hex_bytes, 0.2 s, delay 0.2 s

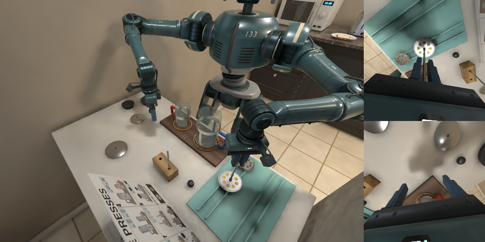R -141 513 611, 0 100 0, -23 0 97, 90. L 183 472 303, 0 100 0, -100 0 -5, 16. Base. Camera 1424, 0 68 73, 100 0 0

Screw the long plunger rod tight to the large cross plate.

8008008008008008002F780480180D7FE80023AEB0800800800
